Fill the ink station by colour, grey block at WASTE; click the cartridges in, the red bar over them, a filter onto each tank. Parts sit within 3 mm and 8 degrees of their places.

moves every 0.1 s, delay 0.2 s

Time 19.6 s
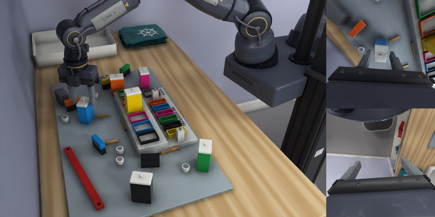C537 R582569576500600500413500451110e659505566 L435642453500600499598499481050e498553489

hold
hold
L501498500
hold
L501496500
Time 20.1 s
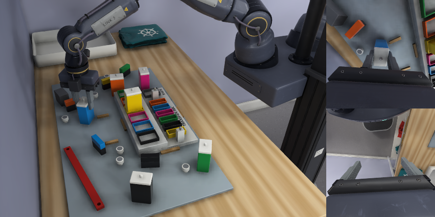C537 R582569576500600500413500451110e660505566 L435646452501600499598499481034e497555489

L503487499500501501490
L507476498500503501500
L521470492500512500500
L536470485500522499500
L546476481500527500500
L550484479500529500500
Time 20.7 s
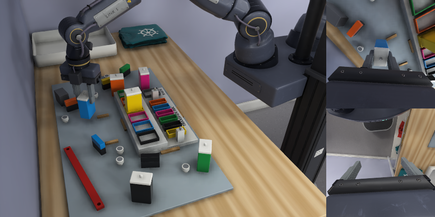C537 R582569576500600500413500451110e660505566 L439638451500600499596500473034e501547489

L551489479500530499500
L551489479500531499500
L552489479500531500500
L549491480500529500500
L540502483500524499500
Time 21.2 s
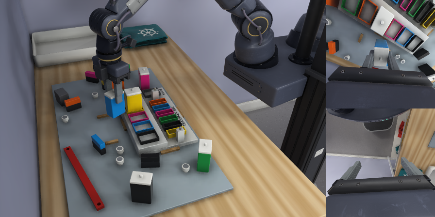C537 R582569576500600500413500451110e659505566 L465629439500600499567500426034e516529483

L530512487500518499500
L516514494500510500500
L506510498
L502505500
hold
